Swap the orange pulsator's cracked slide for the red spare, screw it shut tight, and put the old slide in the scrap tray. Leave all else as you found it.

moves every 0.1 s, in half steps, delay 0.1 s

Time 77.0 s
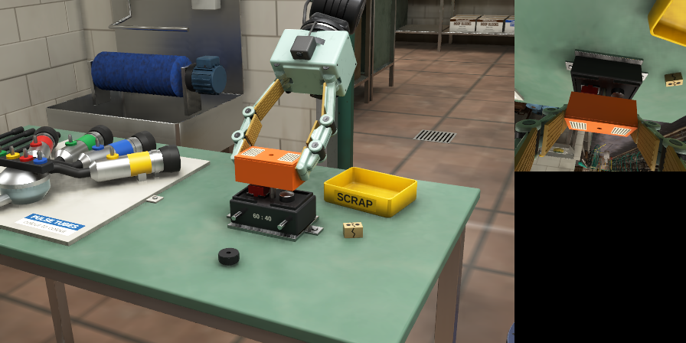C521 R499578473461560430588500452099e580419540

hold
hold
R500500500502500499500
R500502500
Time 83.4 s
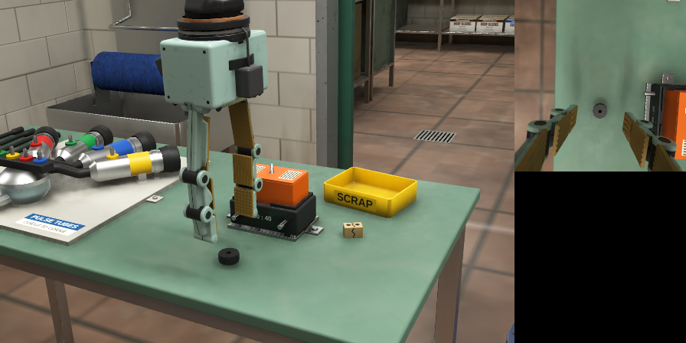C521 R482584441500600501556499583080e576451492

R498510501500494500463
R498518501500484500500
R498530501500472500500
R500534500498464501500
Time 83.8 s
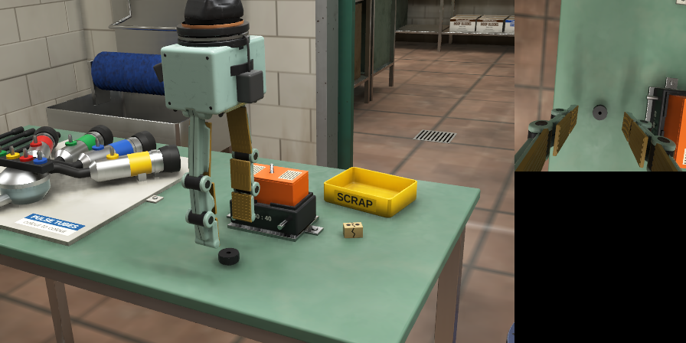C521 R482587441500600500549499587072e576452492

R500538500498472501500
R500538500500486500500
R500530500
R500524500500498500460
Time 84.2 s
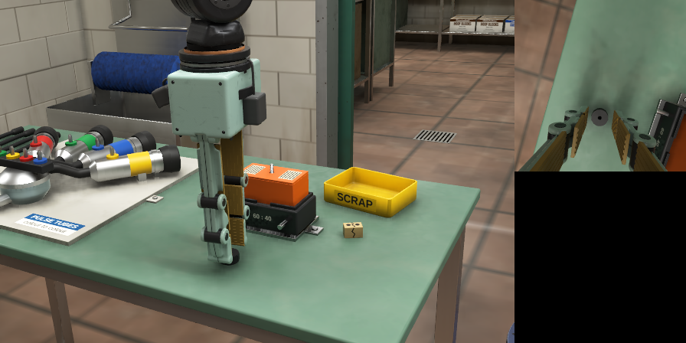C521 R482595441500600500534500594043e574456491

R500512500498500501460
R500506500500500500460
R500498500501500502463
hold
